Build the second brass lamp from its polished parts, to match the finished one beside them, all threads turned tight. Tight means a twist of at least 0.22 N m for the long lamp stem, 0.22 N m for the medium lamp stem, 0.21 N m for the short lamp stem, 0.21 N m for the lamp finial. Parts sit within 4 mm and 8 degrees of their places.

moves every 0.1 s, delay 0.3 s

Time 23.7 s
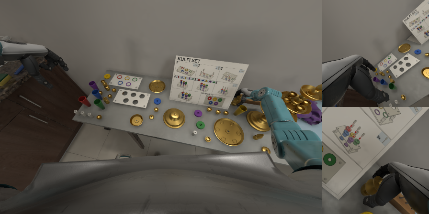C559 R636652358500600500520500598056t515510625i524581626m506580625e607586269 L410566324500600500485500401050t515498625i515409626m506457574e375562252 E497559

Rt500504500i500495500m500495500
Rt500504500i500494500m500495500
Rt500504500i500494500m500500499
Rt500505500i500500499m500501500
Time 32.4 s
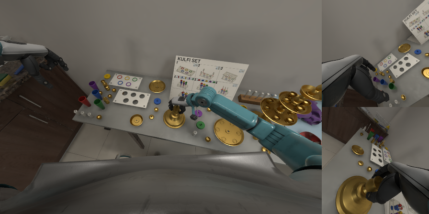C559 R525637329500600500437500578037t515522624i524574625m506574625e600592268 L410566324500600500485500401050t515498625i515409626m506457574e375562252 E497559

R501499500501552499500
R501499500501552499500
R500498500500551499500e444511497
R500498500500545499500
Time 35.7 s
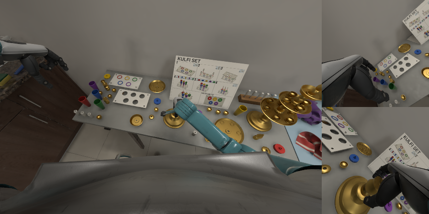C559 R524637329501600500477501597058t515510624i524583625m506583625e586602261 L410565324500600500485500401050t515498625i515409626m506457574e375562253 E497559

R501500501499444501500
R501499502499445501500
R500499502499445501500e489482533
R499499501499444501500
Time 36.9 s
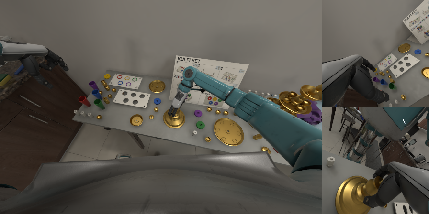C559 R524637329499600501451500413058t515510624i524583625m506583625e575575300 L410566324500600500485500401050t515498625i515409626m506457574e375562252 E497559

hold
R500500500500500500500
R500500500
hold
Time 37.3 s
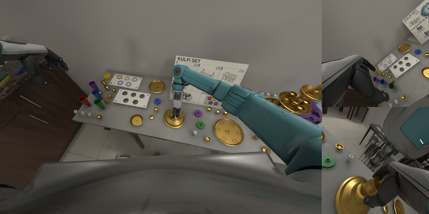C559 R524637329500600500480500402058t515510624i524583625m506583625e569573302 L410566324500600500485500401050t515498625i515409626m506457574e375562252 E497559

Rt500503500i499497500m501498500
Rt500506500i499495500m501495500
Ri500495500m500495500
Rt500505500i500495500m500495500
Rt500504500i500495500m500495500
Rt500504500i500495500m500495500
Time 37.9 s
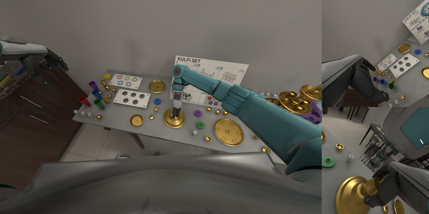C559 R524637329500600500480500402050t515514624i524579625m507579626e569573302 L410566324500600500485500401050t515498625i515409626m506457574e375562252 E497559

Rt500504500i500495500m500495500
Rt500499500i500501500m500494500
Rt500504500i500498500m500498499
Rt501511498i499495499m500496498
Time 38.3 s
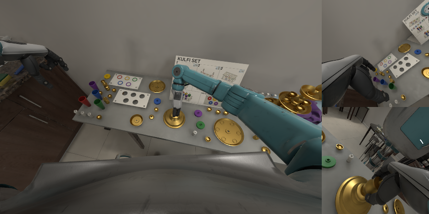C559 R524637329500600500480500402042t515518624i524574625m507574626e569573302 L410566324500600500485500401050t515498625i515409626m506457574e375562252 E497559

Rt501517497i499492499m500493497
R500500500500501500500
R500499500500503500500t501516497i499492499m499491498
R500499500500512500500
R500500500500522500500
R500500500500535500500
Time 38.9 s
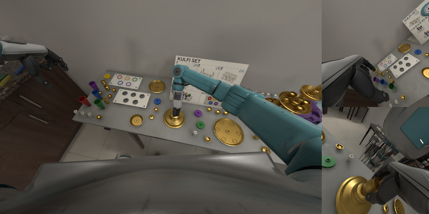C559 R525637329500600500479500402039t515519624i524573625m507573625e570574302 L410566324500600500485500401050t515498625i515409626m506457574e375562252 E497559

R500500500500547500500e540512481
R500500500500552501500
R500500500500553501500
R500500500500553501500
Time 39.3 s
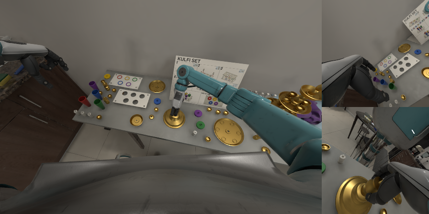C559 R525637329501600501434501425039t515519624i523573625m506573625e581578297 L410566324500600500485500401050t515498625i515409626m506457574e375562252 E497559

R500500500500553500500
R501500500500553500500
R500500500500553501500
R500500500501553501500
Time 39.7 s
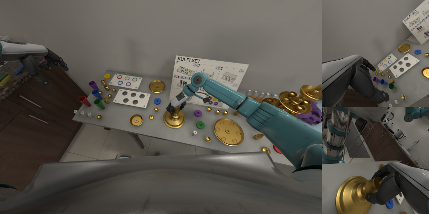C559 R524637329501600500400501494039t515519624i523573626m506573625e598583284 L410566324500600500485500401050t515498625i515409626m506457574e375562252 E497559

R500500500501553500500
R500500500501554500500
R500500500500554500500
R500500500500554500500
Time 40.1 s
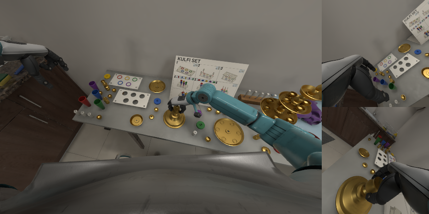C559 R524637329500600500419501558039t515519624i523573626m506573626e601590271 L410566324500600500485500401050t515498625i515409626m506457574e375562252 E497559

R500500500501554499500
R500500500501554499500
R500500500500553499500
R500500500499548499500
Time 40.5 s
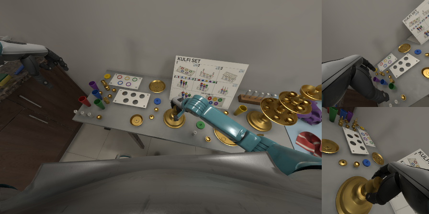C559 R524637329499600499485501599039t515519624i523573626m506573626e584602261 L410565324500600500485500401050t515498625i515409626m506457574e375562253 E497559

R500500500500540498500
R500499499500524498500e474499505
R500499499500509499500
hold
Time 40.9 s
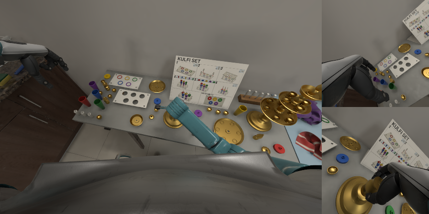C559 R525637329499600500560501580039t515519624i523573626m506572625e561606260 L410566324500600500485500401050t515498625i515409626m506457574e375562253 E497559

hold
Rt501513498i500494499m500494498
Rt500505499i500497499m500498499
Rt500499500i500501500m500501500
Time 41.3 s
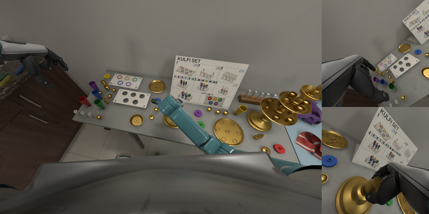C559 R524637329500600500566500575039t515519624i523573626m506573626e559606260 L410565324500600500485500401050t515498625i515409626m506457574e375562252 E497559

Rt500499500m500501500
Rt500498500i499502500m500501500
Rt500498500i500502500m500502500
Rt500495500i500506500m500506500
Rt500493500i500508500m500509500
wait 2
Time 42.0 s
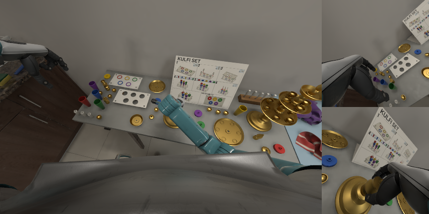C559 R525637329500600500566500575050t515514624i524579626m506579626e559606261 L410565324500600500485500401050t515498625i515409626m506457574e375562253 E497559

Rt500499500
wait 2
R500500500500495500500
R500500500500488500500
R500500500500477500500
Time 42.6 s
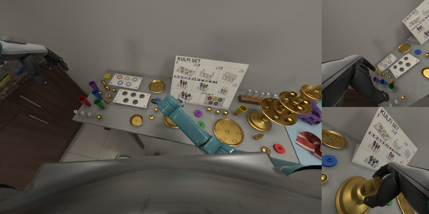C559 R525637329500600500566500575059t515510624i523584626m506584626e559606261 L410565324500600500485500401050t515498625i515409626m506457574e375562253 E497559

R500500501500466500500
R500500500500455500500e551493502
R500500500500447500500
R501500500499443500500
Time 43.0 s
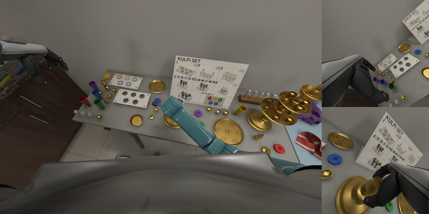C559 R525637329500600500539500592059t515510624i523584626m506584626e569606260 L410565324500600500485500401050t515498625i515409626m506457574e375562253 E497559

R500500500499442501500
R500500500499443501500
R500499500499443501500
R501499501499445501500
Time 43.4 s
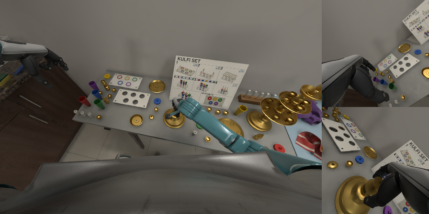C559 R524637329502600500459501591059t515510624i523584626m506584626e593598265 L410565324500600500485500401050t515498625i515409626m506457574e375562253 E497559

R501499502500447502500
R501499502499447502500
R500499501499446501500
R499499501499445500500
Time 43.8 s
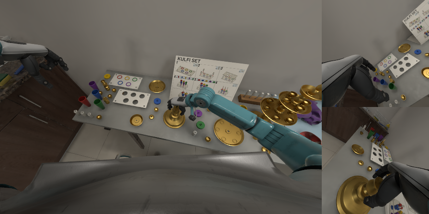C559 R525637329502600500409502541059t515510624i523584626m506584626e602584278 L410565324500600500485500401050t515498625i515409626m506457574e375562253 E497559

R499499501500444500500
R499499500500442500500
R499499500499442500500
R499499500499447499500
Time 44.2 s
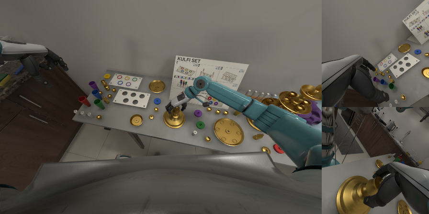C559 R525637329500600501411501454059t515510624i523584626m506584626e591579291 L410565324500600500485500401050t515498625i515409626m506457574e375562253 E497559

R499499500499455499500
R500499500500470499500
R500499500500487499500
hold
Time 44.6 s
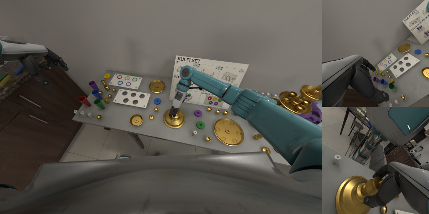C559 R525637329499600500469500405059t515510624i523584626m506584626e572574301 L410565324500600500485500401050t515498625i515409626m506457574e375562253 E497559

hold
Rt500501500m500499500
Rt500506500i500496500m500495500
hold
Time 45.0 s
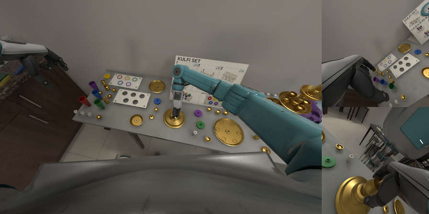C559 R524637329500600500480500402059t515510624i523584626m506584626e569573302 L410565324500600500485500401050t515498625i515409626m506457574e375562253 E497559

Rt500505500i500495500m500494500
Rt500504500i500495500m500494500
Rt500504500i500495500m500494500
Rt500504500i500495500m500494500
Rt500504500i500494500m500494500
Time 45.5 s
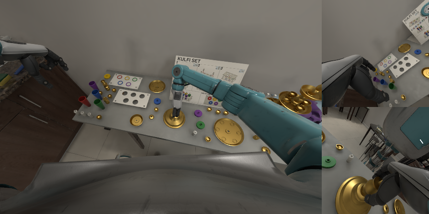C559 R525637329500600500480500402047t515516624i523578626m506577626e569573302 L410565324500600500485500401050t515498625i515409626m506457574e375562253 E497559

Rt500499500i500494500m500499499
Rt500503500i500498500m500497499
Rt501510499i500497499m500495498
Rt501515497i499495498m500492497
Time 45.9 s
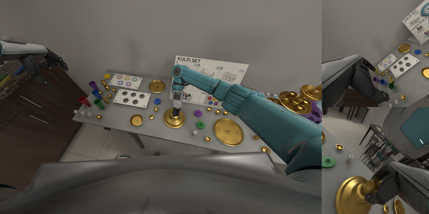C559 R524637329500600500480500402040t515518625i524573626m506573626e569573303 L410565324500600500485500401050t515498625i515409626m506457574e375562253 E497559

Rt501512498m500494498
Ri499494499m500492498
R500500500500502500500
R500500500500509500500
R500500500500519500500
R500500500500532500500
R500500500500544501500e539510483
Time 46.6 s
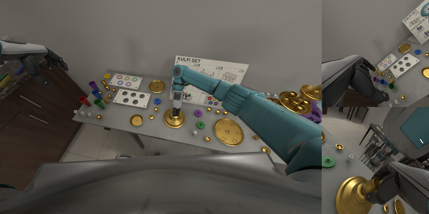C559 R524637329500600500474500403039t515519624i523573625m506572625e571573302 L410565324500600500485500401050t515498625i515409626m506457574e375562253 E497559

R501500500500551501500t500513498i500494499
R501500500500553500500t500514497i500493499m500492498
R501500500500553500500t501516497i499492499m500491498
R501500500500553501500t502517497
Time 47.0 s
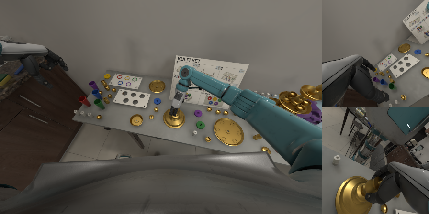C559 R524637329500600501424501435039t515519624i524573625m506572625e585578295 L410566324500600500485500401050t515498625i515409626m506457574e375562252 E497559

R501500500500552501500m500490497
R501500500500551501500i499492498
R500500500500552500500
R500500499501552500500
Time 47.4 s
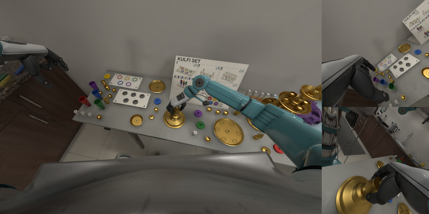C559 R525637329501600500400501507038t514520624i524573626m506573626e600582282 L410566324500600500485500401050t515498625i515409626m506457574e375562252 E497559

R500500499501553500500
R500500500501554500500
R500500500500554500500
R500500500500554500500
